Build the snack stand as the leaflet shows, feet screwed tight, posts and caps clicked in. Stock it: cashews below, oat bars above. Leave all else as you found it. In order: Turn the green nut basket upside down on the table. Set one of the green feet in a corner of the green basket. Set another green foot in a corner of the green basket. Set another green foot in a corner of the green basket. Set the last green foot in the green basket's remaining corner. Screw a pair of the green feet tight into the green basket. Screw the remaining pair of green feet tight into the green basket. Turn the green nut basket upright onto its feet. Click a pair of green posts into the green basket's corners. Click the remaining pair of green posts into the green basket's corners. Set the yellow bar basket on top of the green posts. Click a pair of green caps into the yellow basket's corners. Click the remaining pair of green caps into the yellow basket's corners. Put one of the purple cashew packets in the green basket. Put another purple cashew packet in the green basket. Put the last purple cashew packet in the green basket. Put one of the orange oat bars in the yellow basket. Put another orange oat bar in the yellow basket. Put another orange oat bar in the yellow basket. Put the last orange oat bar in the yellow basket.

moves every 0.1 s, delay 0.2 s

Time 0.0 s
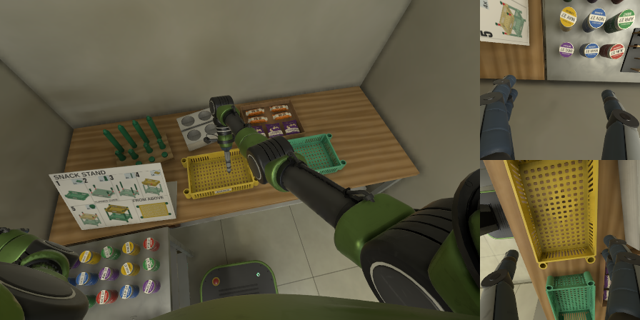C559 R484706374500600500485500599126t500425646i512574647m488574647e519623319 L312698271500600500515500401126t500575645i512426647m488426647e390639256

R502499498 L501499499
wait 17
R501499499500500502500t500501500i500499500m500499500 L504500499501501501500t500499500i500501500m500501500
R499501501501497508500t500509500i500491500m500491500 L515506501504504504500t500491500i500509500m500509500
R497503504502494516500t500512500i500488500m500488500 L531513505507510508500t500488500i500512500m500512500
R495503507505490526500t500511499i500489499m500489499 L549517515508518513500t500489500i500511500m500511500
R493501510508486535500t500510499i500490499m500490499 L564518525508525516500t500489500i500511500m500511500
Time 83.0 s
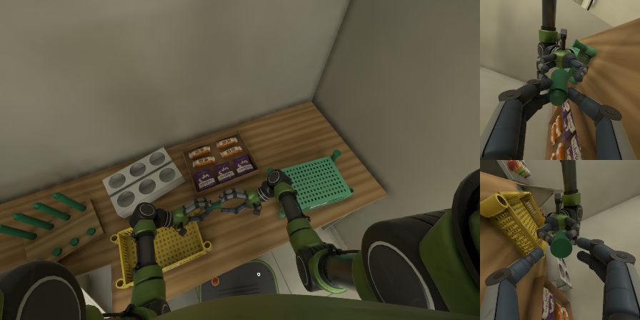C559 R481710319403496476496406533046t500468645i512531646m488531646e551659261 L469709316593504537509594468017t500517644i512481647m488485646e447659227

Rt500504500i500496500m500496500
Rt500504500i500496500m500496500
Rt500504500i500496500m500496500
Rt500504500i500496500m500496500
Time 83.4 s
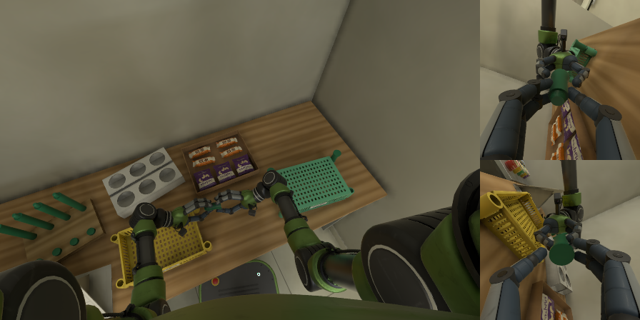C559 R479710318403495476496406533037t500473645i512527646m488527646e550659261 L469709316593504537509594468017t500517645i512481647m488485646e447659227

Rt500504500i500496500m500496500
Rt500504500i500496500m500496500
Rt500504500i500496500m500496500 Lt500490496i500511496m500508497
Rt500504500i500496500m500496500 Lt500499500i500501500m500501500
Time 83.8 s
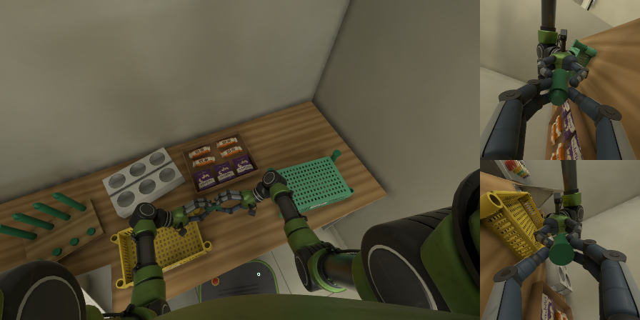C559 R479710318403495476496406533028t500477645i512522646m488522646e550659261 L469709316593504537509594468017t500517645i512481647m488485646e447659227

Rt500501500i500501500m500496500 Lt500501500i500499500m500499500
Ri500500501m500501500 Lt500502500i500497500m500497500
Rt500508497i500493498m500495498 Lt500503500i500496500m500496500
Rt500517494i500486496m500488496 Lt500508500i500492500m500490500
Rt500516494 Lt500512500i500490500m500487500
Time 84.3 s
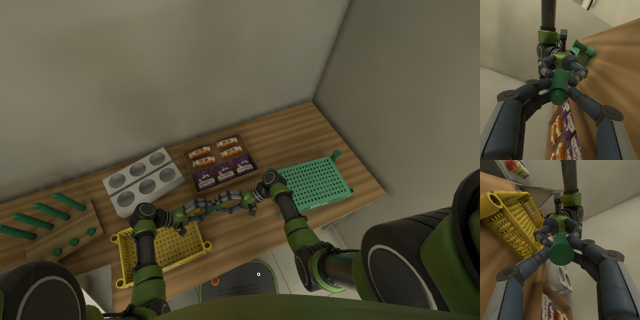C559 R479710318403495476496406533024t500480645i512521647m488520646e550659261 L469709316593504537509594468024t500521645i512478647m488482646e447659227

Rm500488496 Lt500509500i500493499
Ri500487495m500487496
Rt500515494i500486495 Li500499500
hold
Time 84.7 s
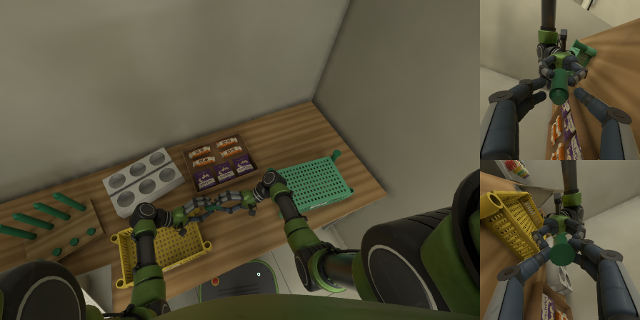C559 R479710318403495476496406533021t500482644i512520646m488519646e550659261 L469709316593504537509594468044t500531645i512470646m488470646e447659227

Rt500516494m500487496
Ri500486495m500486495
Rt500517493i500485495
hold
Rm500485495
R501500499t500518492i500484494
R508500501m500484494
R519499503501500499500t500519492i500483494
R538494506504502495500 L500499499
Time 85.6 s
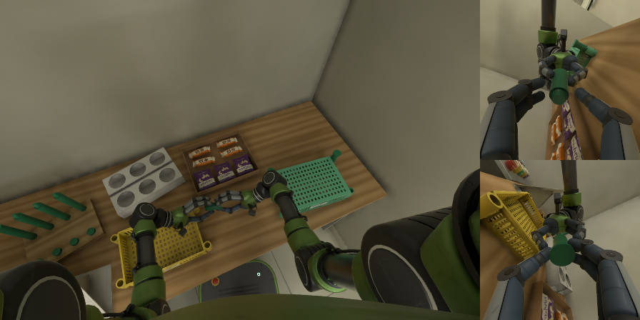C559 R479710318403495476496406533020t500482644i512520646m488519646e551659261 L469709316593504537509594468045t500532645i512469647m488469646e447659227

R555489508509503490500m500483494 L499499499
R569484510513503485500t500519492i500482494
R577482511516502481500i500482493 L498499498
R582483513516500477500
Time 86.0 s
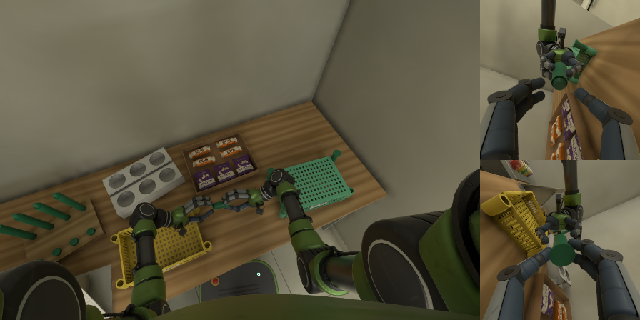C559 R491708321402503478491404528020t500482644i512520646m488519646e552660256 L469709316593504537509594468045t500532645i512469647m488469646e447659227

R584486514516499475500 L497500498
R584489515516497473500 L497500498
R584492515515495472500 L496500498
R584495515515493471500 L496499498
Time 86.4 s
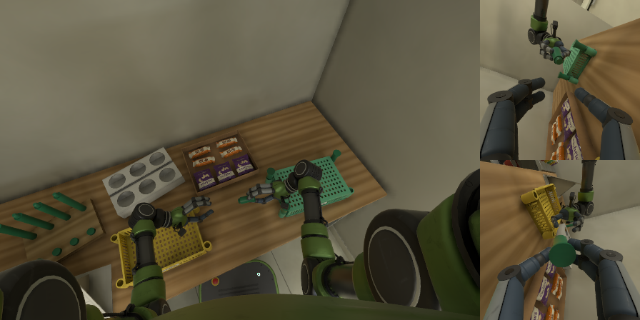C559 R517704326406530482468406511017t500483644i512519646m488515645e552660253 L468709316593504537509594468045t500532645i512469647m488469646e447659227

R585497514514491469500 L495499497
R585498514514489468500 L495499497
R584499514514487467500 L495499497
R584500514514486466500 L495499497
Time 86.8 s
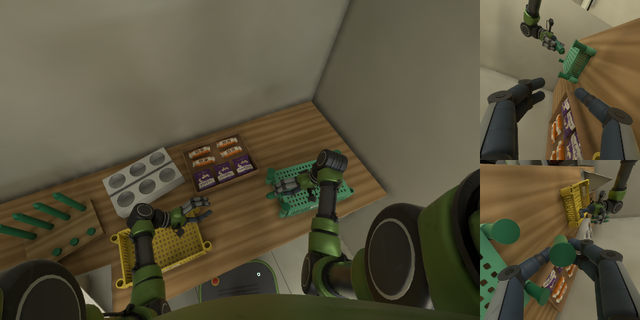C559 R544703331422560483440420493017t500483644i512519646m488515645e554660257 L466709315593504537509594468045t500532645i512469647m488469646e447659227

R584500513513485466500 L495499497
R584500512513484466500 L495499497
R584499511512485468500 L495500497
R584498511511486471500i500481493m500488495 L496500497
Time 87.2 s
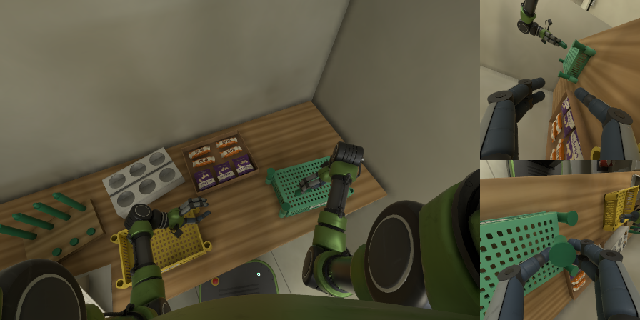C559 R571704336451586485419448472017t500483644i512520646m488515645e555659259 L465709315593504537509594468045t500532645i512469647m488469646e447659227

R585497512509488475500 L497500498
R585497513508491479500 L497499498
R584498514507494483500
R575503513505497487500 L498499498
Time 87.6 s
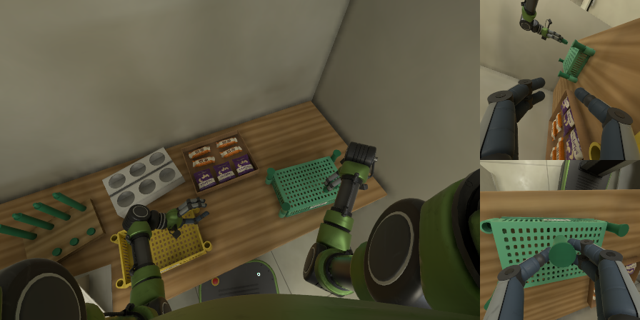C559 R598704340480598491413478455017t500483644i512519646m488515645e557659262 L463709314593504537509594468045t500532645i512469647m488469646e448659228

R563509512504498490500
R542516508
R522520505 L499500499
R508517501
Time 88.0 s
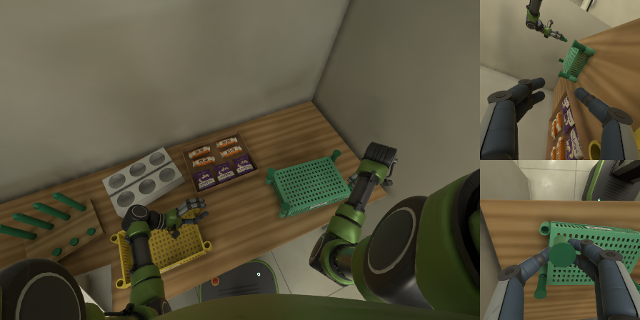C559 R622706345493600495413492451017t500483644i512519646m488515645e563658268 L463709314593504537509594468045t500532645i512469647m488469646e447659228

Rt500516494i500483494m500490496
Rt500511496i500486495m500493497
R500500499500500499500 L499499499
Rt500512496
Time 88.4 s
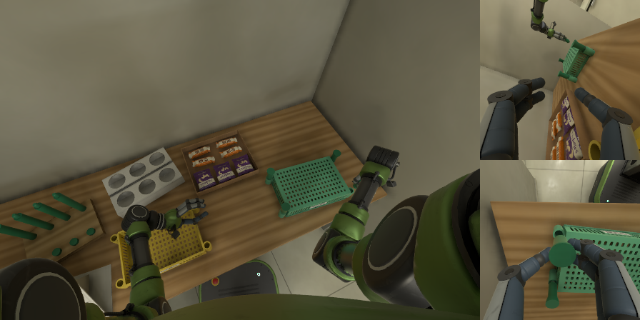C559 R625711346495600496413494450017t500483644i512519646m488515645e563658268 L463709314593504537509594468045t500532645i512469647m488469646e447659228

hold
hold
hold
R499499499
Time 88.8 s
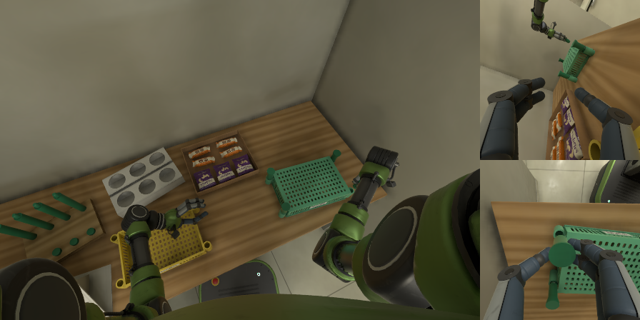C559 R625711346496600496413495450018t500483644i512519646m488515645e563658268 L463709314593504537509594468045t500532645i512469647m488469646e447659228

R499498499 L499500498
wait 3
R499509500499500499500 Lt500502500i500499500m500499500
R499518501498500499500
R498525501497500499500 Lt500501500
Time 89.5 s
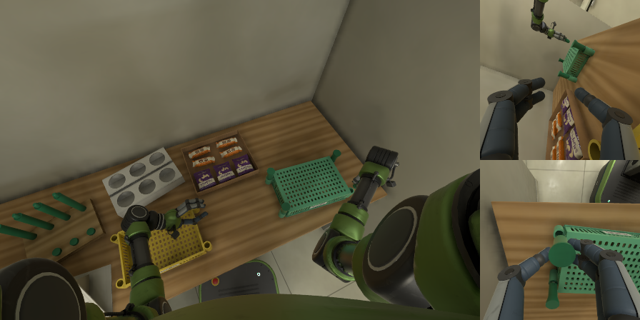C559 R625711346496600496413495450018t500483644i512519646m488515645e563658268 L462709314593504537509594468046t500532645i512469647m488469646e447659228

R499525501 Lm500499500
R499521500499500499500 L499498500
R500515499500503499500
R500508499501516499500 L499498499
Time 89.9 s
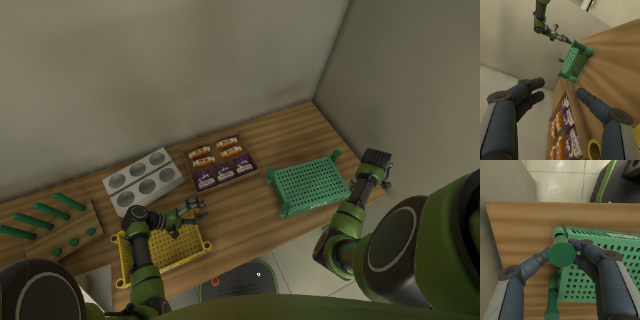C559 R625718346497600493413494451018t500483644i512519646m488515645e564657269 L462709314593504537509594468048t500533645i512468647m488468646e447659228

R501503498500531500500 L500498499
R501500498500548500500 L500498499
R501501498500560500500t500513495i500485495 L500498499
R501500498500568500500t500514494i500485494m500491497 L500497499
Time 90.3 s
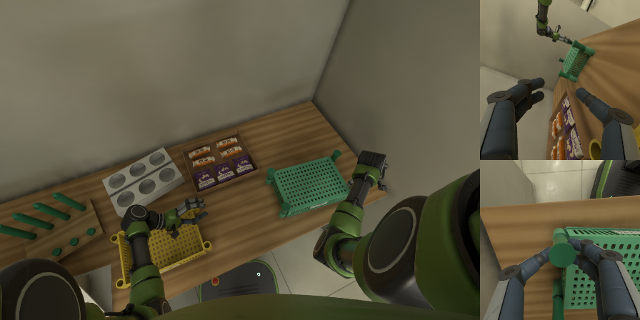C559 R625721346496600494405494469018t500483644i512519646m488516645e565657272 L462708314593504537509594468048t500533645i512468647m488468646e448659228

R502500498500571499500t500516493i500483493m500489496 L500497499
R501500497500572499500t500518492i500481492m500488495 L500497499
R501500497499568499500t500514495i500485495m500491497 L500497499
R501500497499550500500t500504499i500495499m500497499 L500496499
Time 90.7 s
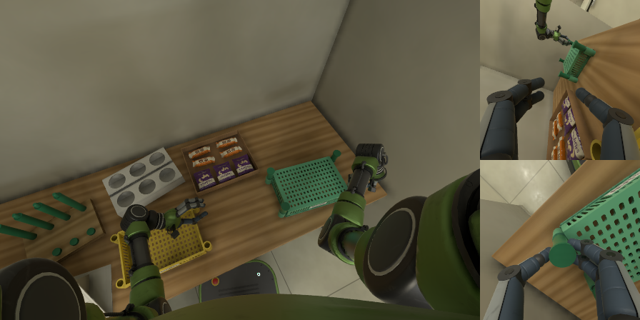C559 R626722346493600499408494540017t500484644i512519646m488516645e570653281 L462708314593504537509594468048t500533645i512468647m488468646e448659227

Rt500499500i500501500m500501500 L500496499
Rt500498500i500502500m500502500 L500496499
Rt500497500i500503500m500503500 L499496499
Rt500496500i500503500m500504500 L499495498
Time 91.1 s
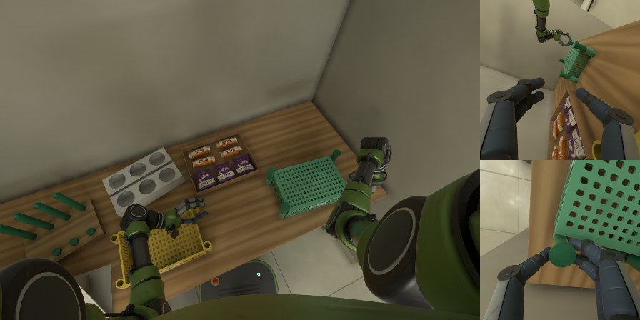C559 R626722345494600502440495580020t500482644i512522646m488517645e574651286 L462707314593504537509594468048t500533645i512468647m488468646e448659227

R499497499t500487501i500512500m500515501 L499495498
R499489499t500486501i500513500m500515501 L500495499
R497478499500499500500t500495501i500502500m500505501 L500495499
R490468496501494501500t500496500i500501500m500503500 L499495499
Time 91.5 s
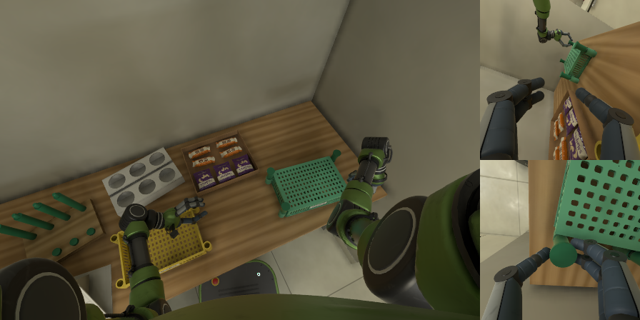C559 R626721345493600502442495581037t500474645i512529647m488526646e574651286 L462705314593504537509594468048t500533645i512468647m488468646e448659226

R479462493501487502500t500498500i500499500 L499496499
R460468487502473504500 L499496499
R443479483503460505500m500501500 L499496499
R432495483503451507500 L499496498
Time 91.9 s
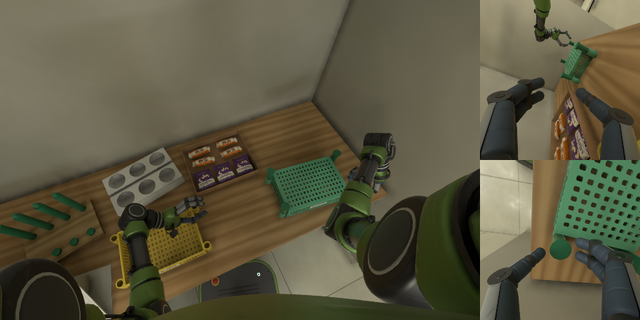C559 R622712344492600502435493576047t500468645i512532647m488531646e569654281 L462704314593504537509594468048t500533645i512468647m488468646e448659226

R429507485502447508500 L499497498
R429517488501446510500 L499497499
R430522489500445511500 L500497499
R429519489500445512500 L500497500
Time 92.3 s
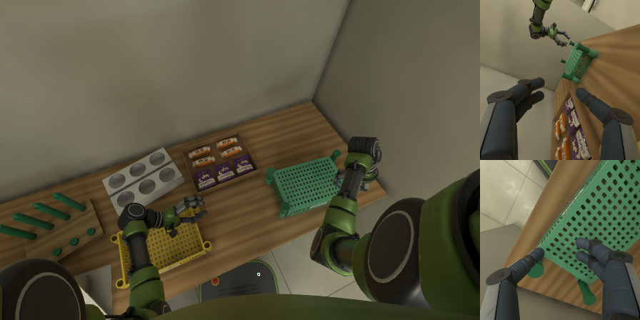C559 R601710339484599498407486533048t500467645i512532647m488532646e558659266 L462703314593504537509594468048t500533645i512468647m488468646e449659226

R427511488500445512500 L500497499
R424499486500446511500 L500497499
R421490485500446511500
R419485485500446510500 L500498499
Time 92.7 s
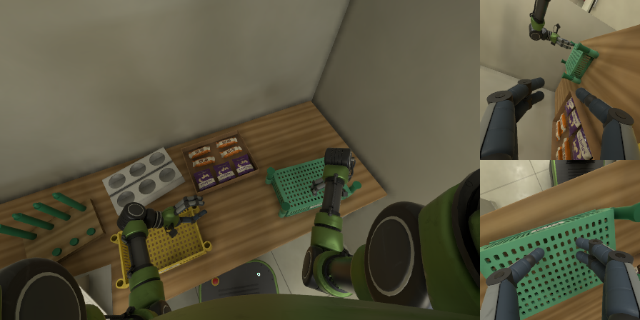C559 R578716336477596485407474474048t500467645i512532647m488532646e553660254 L462702314593504537509594468048t500533645i512468647m488468646e449659226

R419485486500445509500
R422492489500445507500
R426501493500446505500 L500499499
R437511497500452504500
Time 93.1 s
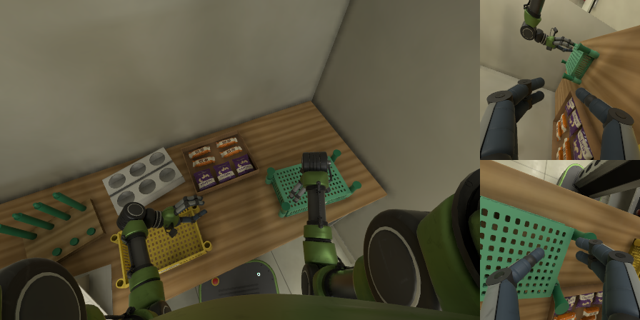C559 R553712331482594471441466427048t500467645i512532647m488532646e553660248 L463702314593504537509594468048t500533645i512468647m488468646e449659226

R449517500500460503500 L500499499
R467514501500474502500
R483509501500486502500
hold
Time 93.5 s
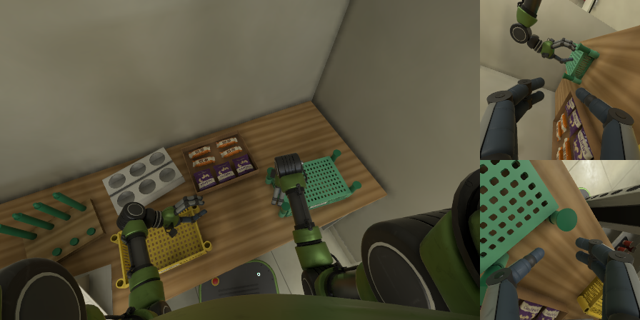C559 R534715330496593465486464408048t500467645i512532647m488532646e553660249 L462702314593504537509594468048t500533645i512468647m488468646e449659226

hold
hold
hold
hold
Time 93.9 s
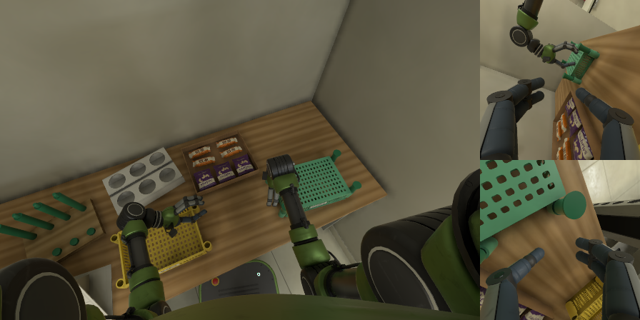C559 R531717330498593464494464407048t500467645i512532647m488532646e553660250 L462702314593504537509594468048t500533645i512468647m488468646e449659226

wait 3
R501497499 L500497499
R501490499e500491501 L500490499e500491500
R501481500e500482501 L500481499e500482500
R500473500e500474502 L500473499e500474500
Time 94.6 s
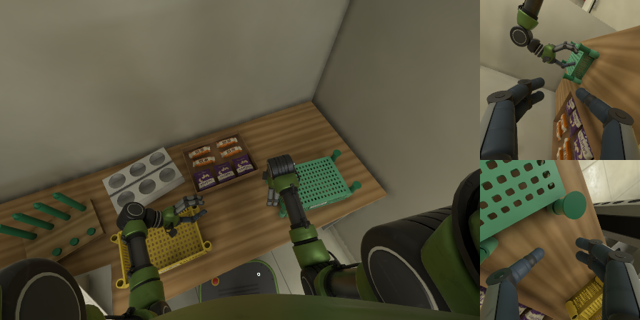C559 R531716330497593464494464407048t500467645i512532647m488532646e553660250 L462701314593504537509594468048t500533645i512468647m488468646e449659226

R500471499e500472502 L501470499e500472500
R500473499e500472501 L501472499e499472501
R500480499e500478501 L501480499e499478501
L500489499
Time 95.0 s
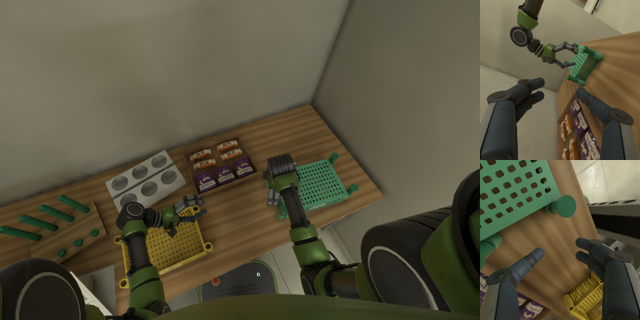C559 R531716330497593464494464407048t500467645i512532647m488532646e553660250 L463701314593504537509594468048t500533645i512468647m488468646e449659226

hold
hold
hold
B500499500
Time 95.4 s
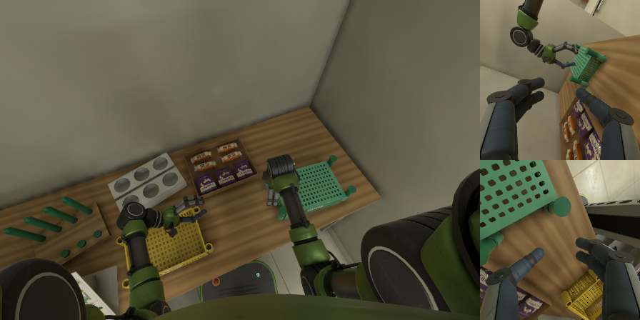C559 R531717330497593464494464407048t500467645i512532647m488532646e553660250 L462702314593504537509594468048t500533645i512468647m488468646e449659226

B500495500
B500487500
B500477500
B501467500
B501459500
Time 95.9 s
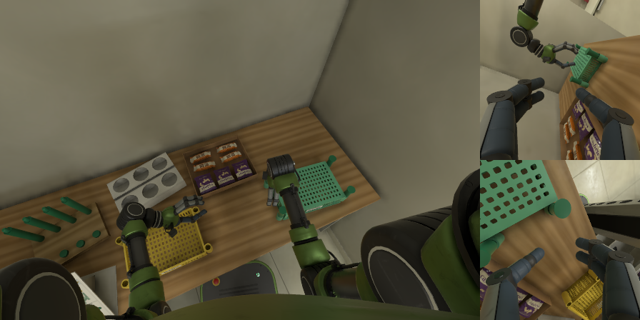C559 R532716330498593464494464407048t500467645i512532647m488532646e557660251 L463702314593504537509594468048t500533645i512468647m488468646e453659226

B501452500
B501445500
B502440500
B502437500
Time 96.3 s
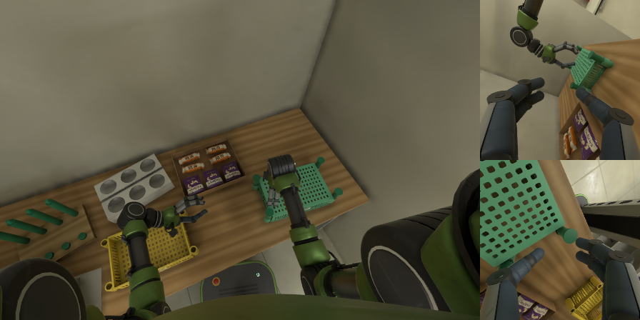C559 R532717330497593464494464407048t500467645i512532647m488532646e557660251 L463701314593504537509594468048t500533645i512468647m488468646e453659226

B502436500
B501435500
B501435501
B501436501
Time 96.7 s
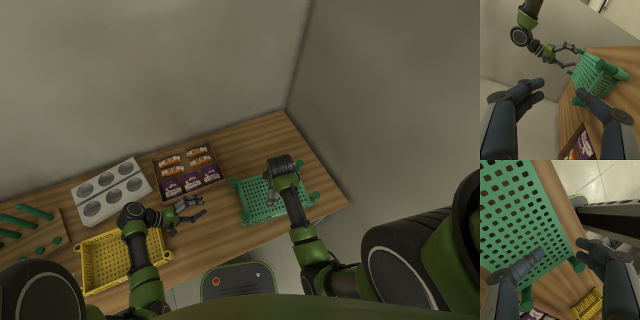C559 R531717330497593464494464407048t500467645i512532647m488532646e557660251 L462701314593504537509594468048t500533645i512468647m488468646e452659226

B502440500
B502445499
B501451500
B501458500
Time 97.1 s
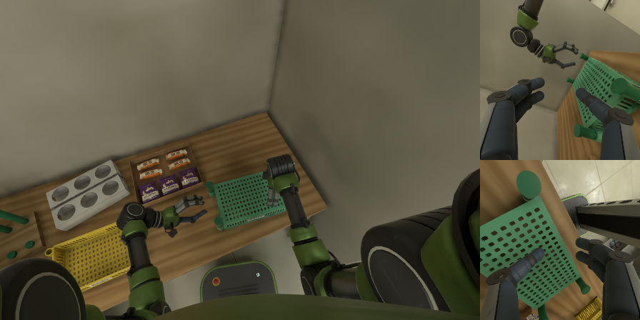C559 R530717330497593464494464407048t500467645i512532647m488532646e555660251 L462701314593504537508594468048t500533645i512468647m488468646e451659226

R498499498500500499500 B501466500
B500475500
B500484501
hold
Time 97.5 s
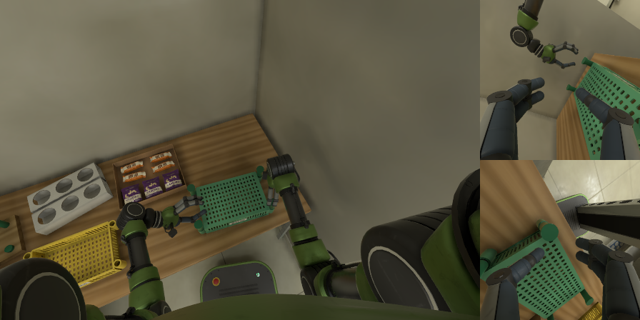C559 R530717330497593464494464407048t500467645i512532647m488532646e553660250 L462701314593504537508594468048t500533645i512468647m488468646e448659225

hold
R497499499
hold
hold
